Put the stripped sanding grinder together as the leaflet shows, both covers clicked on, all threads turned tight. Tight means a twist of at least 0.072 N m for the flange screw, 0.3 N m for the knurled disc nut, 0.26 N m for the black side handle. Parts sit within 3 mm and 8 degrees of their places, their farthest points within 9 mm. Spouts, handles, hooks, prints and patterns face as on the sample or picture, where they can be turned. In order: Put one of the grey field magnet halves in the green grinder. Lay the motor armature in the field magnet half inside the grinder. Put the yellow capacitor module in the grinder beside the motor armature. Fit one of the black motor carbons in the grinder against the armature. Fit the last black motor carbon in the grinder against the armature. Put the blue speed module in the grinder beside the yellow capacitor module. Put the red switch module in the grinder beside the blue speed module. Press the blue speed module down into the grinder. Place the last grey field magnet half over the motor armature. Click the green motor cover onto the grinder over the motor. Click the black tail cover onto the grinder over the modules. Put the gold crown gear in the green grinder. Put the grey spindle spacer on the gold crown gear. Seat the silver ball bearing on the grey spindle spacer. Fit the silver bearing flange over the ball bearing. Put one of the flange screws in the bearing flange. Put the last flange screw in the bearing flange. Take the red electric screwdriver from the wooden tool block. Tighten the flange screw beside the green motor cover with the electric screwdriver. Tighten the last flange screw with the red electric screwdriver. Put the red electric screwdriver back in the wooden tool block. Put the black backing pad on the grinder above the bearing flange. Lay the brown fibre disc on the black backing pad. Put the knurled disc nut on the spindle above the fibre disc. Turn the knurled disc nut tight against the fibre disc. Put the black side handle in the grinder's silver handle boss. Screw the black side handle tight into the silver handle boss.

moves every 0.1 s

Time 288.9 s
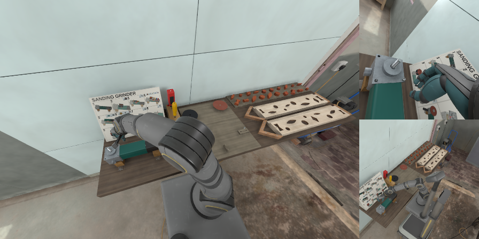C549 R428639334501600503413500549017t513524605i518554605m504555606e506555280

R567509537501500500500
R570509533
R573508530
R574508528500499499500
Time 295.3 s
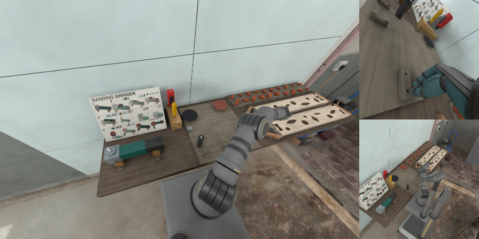C549 R610663370503600506411500546002t513531605i518547606m504545606e569592319

Rt500505498i500498499m500498498
Rt500506498
Rt500507498i500498499m500498499
hold
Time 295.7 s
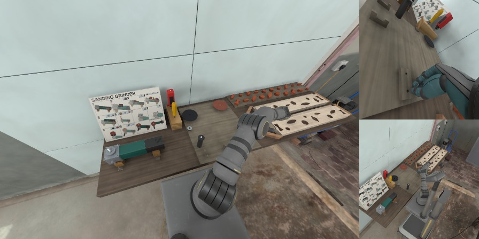C549 R610663370503600506411500546001t513532604i518547606m503546605e569592319

hold
R499498500
R499495500
R499491500e497498502
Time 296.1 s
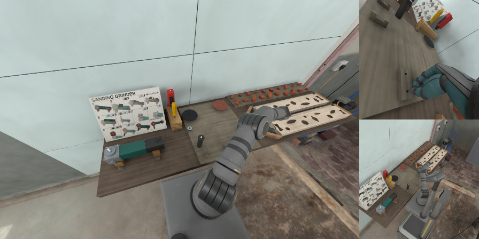C549 R610662370503600506411500546001t513532604i518547606m503546606e569592319

R500488500
R500488501
R500489501
R499492501i499496499m500497499
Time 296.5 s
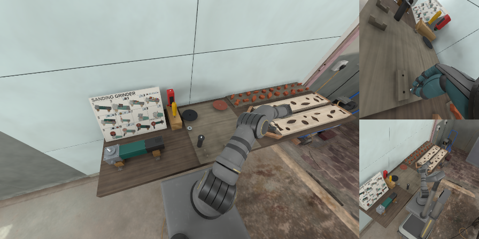C549 R610659370503600506411500546001t513532604i518547606m503546606e568591319

hold
hold
R500499500
hold
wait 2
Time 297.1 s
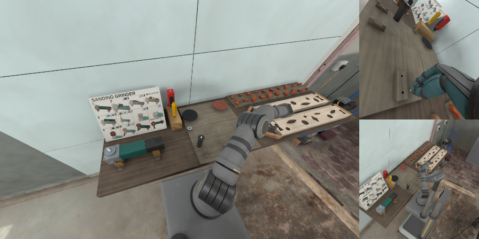C549 R610658370503600506411500546001t513532604i518546606m503545606e568591319

R495492502
R487485505
R469480508
R452480509
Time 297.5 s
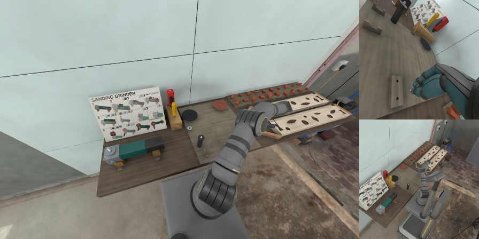C549 R605654371503600506411500546001t513532604i518546606m503545606e566587319

R437482506500500501500
R429484502
R425485496e449454486
R423486492500500501500e450455479
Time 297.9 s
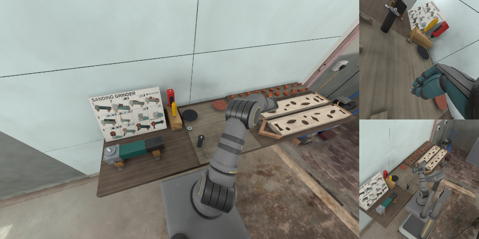C549 R585649372503600507412499547001t513532604i518546606m503545606e552574317

R423486489e453458473
R423487487
R424487485
R425487484500500501500
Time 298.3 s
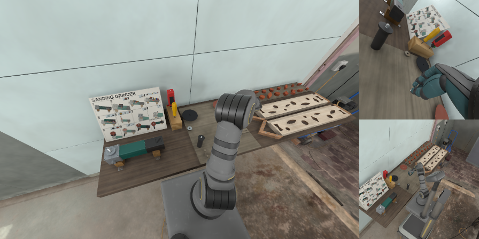C549 R561645368503600507412499547001t513532604i518546606m503545606e539561309

R425487483
R426486482
R426487481
R426487480t499504499i500496498
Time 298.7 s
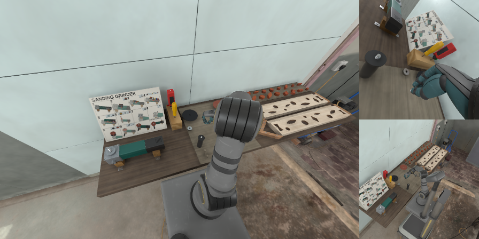C549 R539641363502600507412499547001t513532604i518546606m503545606e533553294

R426487480500500500500
R427487479
R427486479
R427486478
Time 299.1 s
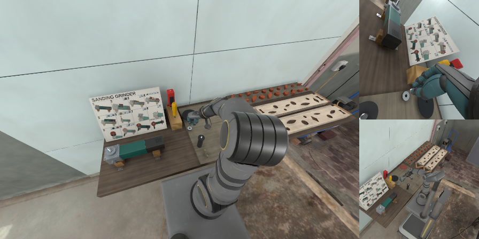C549 R517638357503600507412499547001t512531605i518545605m503545606e533549279

R427487478500500501500
R427487477
R428487477
R428487477
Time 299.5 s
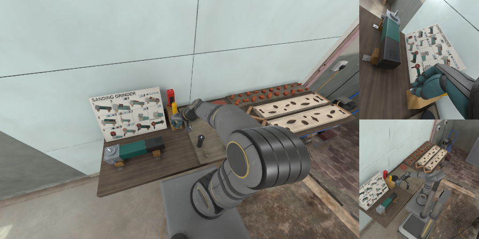C549 R495634350503600508412499547001t512531605i518545605m503545606e534549271

R428487476t501505499i499499500
R428487476
R428487475
R428487474
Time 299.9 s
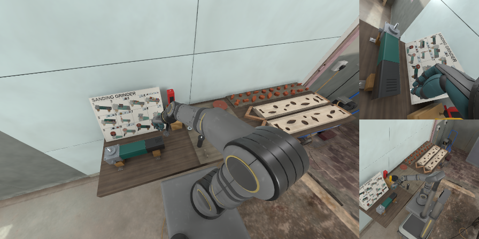C549 R473630343503600508412499547001t513532605i517546606m503545606e533549269

R428488473500501501500
R428488473
R429489471
R429489470i500496498
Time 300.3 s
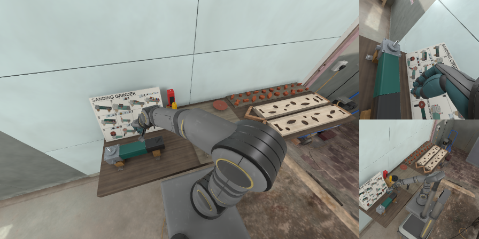C549 R451627334503600508412499548001t513532605i517546606m503545606e529549272

R430489469
R430490467
R431492466501501502500
R433495463
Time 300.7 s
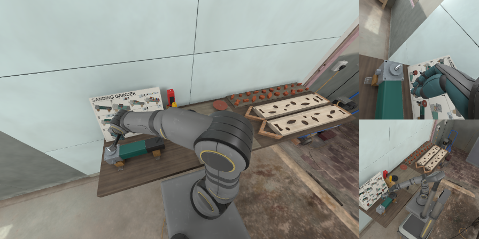C549 R430624324503600508412498548001t513532605i518545605m503545606e521550278

R436502460i500498500
R441509458
R454523461
R468535468
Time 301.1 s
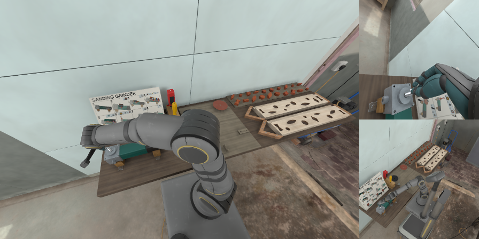C549 R413627312502600509413498549001t513532605i518546605m503545606e510554283

R483538479
R492534488
R498523495
hold
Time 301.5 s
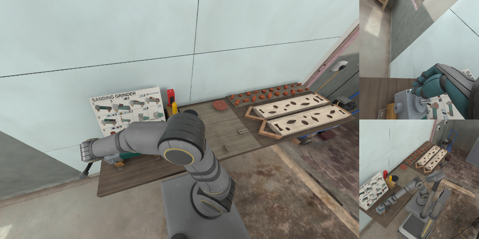C549 R409637307502600509413497549001t513532605i518546605m503545606e503556283

hold
hold
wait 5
R502499502
hold
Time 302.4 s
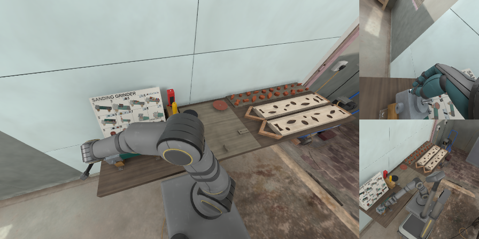C549 R409638307501600509413497549001t513532605i518546605m503545606e503557283

hold
R502499501
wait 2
R501502502
R501504502
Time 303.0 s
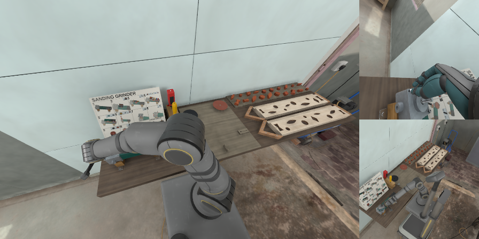C549 R410638308501600509413497549001t513532605i518546605m503545606e503557283

R501505502
hold
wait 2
R501500501
hold
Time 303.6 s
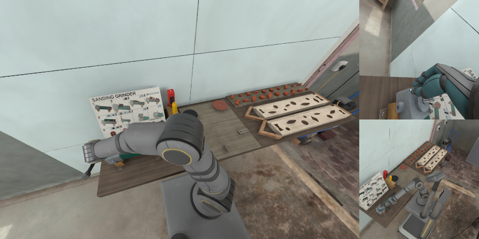C549 R410639308501600509413497549001t513532605i518546605m503545606e503557283

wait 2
R501500501
R502501501
R502502501
R501502501
hold
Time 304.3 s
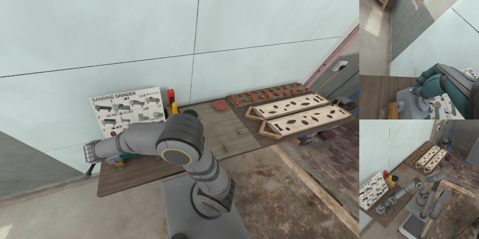C549 R410640308501600509413497549001t513532605i518546605m503545606e502557283

hold
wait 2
R501500501
R501501501
hold
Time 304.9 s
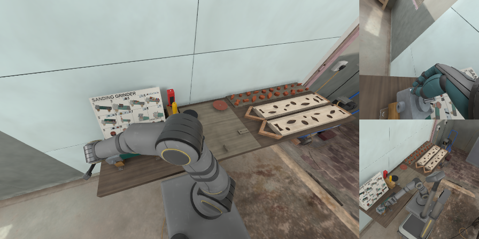C549 R410641308501600509413497549001t513532605i518546605m503545606e502557283

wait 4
R501500500
R501501500
R501502500
R501502501
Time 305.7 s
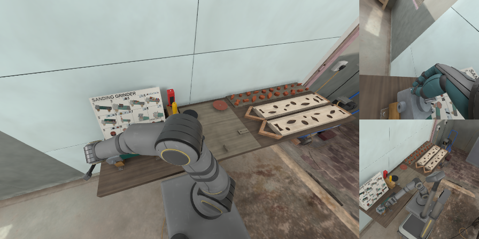C549 R410641308501600509413497549001t513532605i518546605m503545606e502557283

hold
hold
hold
Ri500498499m500499499
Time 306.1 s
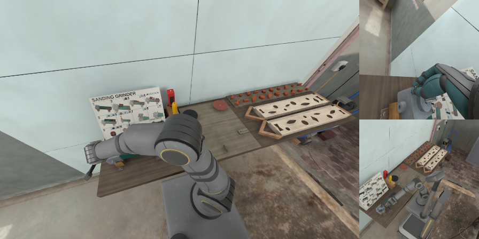C549 R410641308501600509413497549001t513532605i518546605m503545606e502557283

Rt500501500i500499500m500499500
Rt500499500i500501500m500501500
Rt500498500i500502500m500501500
Rt500498500i500502500m500502500
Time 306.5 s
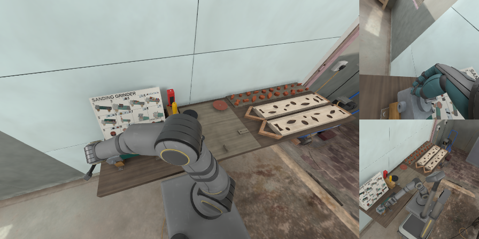C549 R410641308501600509413497549003t513530605i518547605m503546606e502557283

Rt500498500i500503500m500503500
Rt500495500i500506500m500507500
Rt500494500i500506500m500507500
Rt500496500
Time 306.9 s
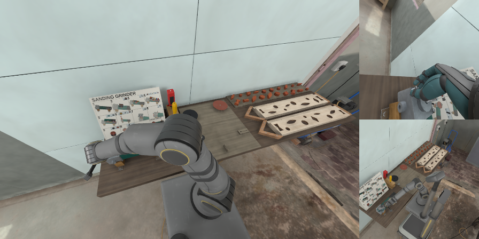C549 R410642308501600509413497549013t512526605i518552605m503552606e502557283

hold
hold
hold
hold
hold
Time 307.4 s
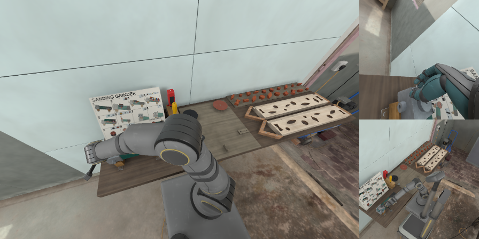C549 R410642308501600509413497549017t512525605i518554606m503555606e502557283

hold
hold
R501499502495500501500t500508500i500494500m500494500
R501499503491500502500
R501499503491500502500t500508499i500494499m500493499
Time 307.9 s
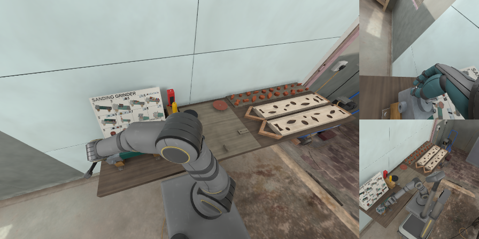C549 R410642308501600504413499549006t512531605i518549606m503550606e502557285

Rt500508499i500493499m501493499
Rm500494499
Rt500501499m500499499
Rt500504499i499499500m500498499
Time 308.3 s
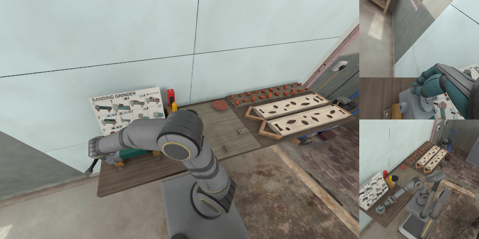C549 R410641308500600500413499549001t513532605i518545605m503547606e503558286

Rt500507497i499499499m501497498
Rt500507498
R503499500
hold
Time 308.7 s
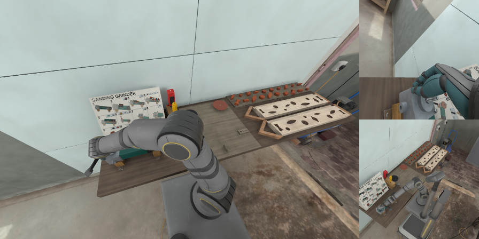C549 R410641308500600500413500549000t513534605i518545605m503548606e503558286

R504499501
R502499502
R501499503
R498499503
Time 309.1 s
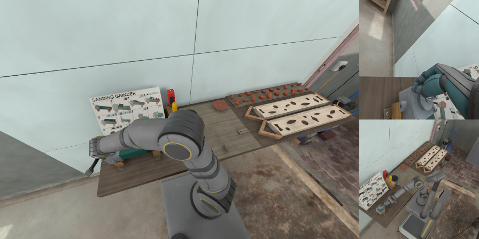C549 R410641308500600500413499549000t513537604i517545605m504546605e503557286

R497500502
R497500500
R499500498
R501499497
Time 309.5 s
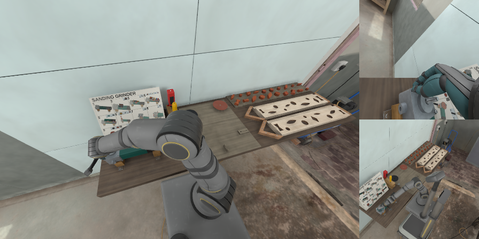C549 R409642308500600500413500549000t513537604i517545605m504546605e502558286

R502499499
R503499501
hold
Rt500502499
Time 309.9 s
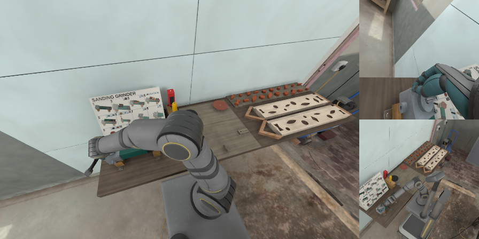C549 R410641308500600500413499549000t513537604i517545605m504546605e503558286

Rt500499500i500502500m500501500
Rt500492500i500506500m500505500
Rt499489501i500509501m500508500
Rt499490501
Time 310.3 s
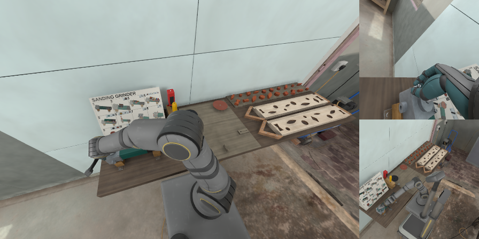C549 R410641308500600500413499549010t513529604i517551605m504552605e503558286

hold
Rt500497500
hold
hold
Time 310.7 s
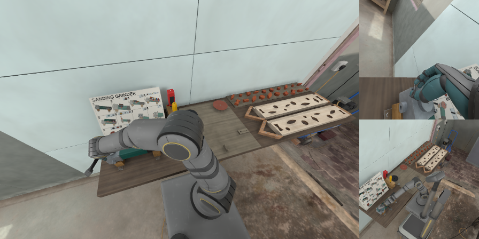C549 R410641308500600500413499549016t512525605i517554605m504554605e503558286

hold
R501493501
R501486501
R501482501
R501482501
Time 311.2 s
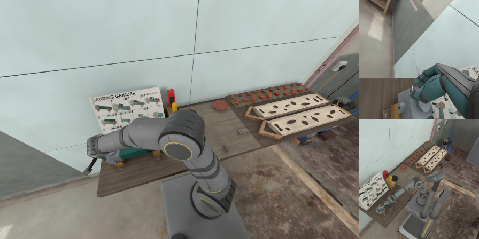C549 R410639308500600500413499549016t512525605i517554605m504554605e504557286

R501487501
R501491500
hold
hold
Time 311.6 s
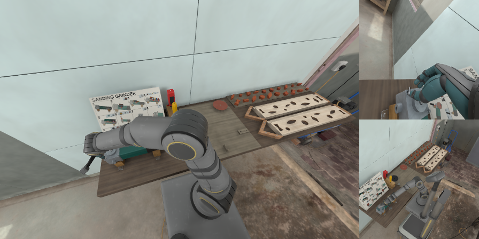C549 R410635308500600500413499549016t512525605i517554605m504554605e505556286

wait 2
Rt500499500i500502500
Rt500491502i500511502m500494497
Rt500479502i498523502m501485481
Rt500470500i496530499m501483467
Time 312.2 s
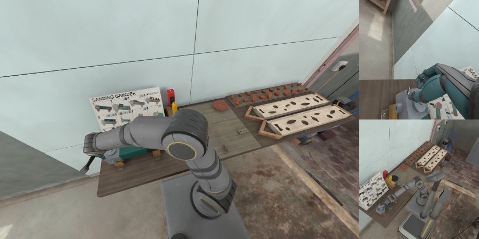C549 R410635308500600500413499549026t512517606i517565608m503547600e505556286

Rt501473497i496524496m502490464
Ri497514496m501497479
Rt500492498m500499491
Rm500500496
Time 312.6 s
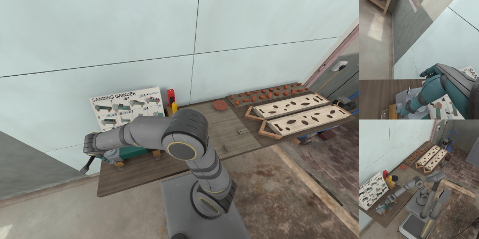C549 R410635308500600500413499549058t513491604i513586605m505536566e505556286

hold
R501500501500502500500t500506501i500494500
R501501502500505500500t500510499i500488493m500500499
R502504503500509500500t500512494i500488492
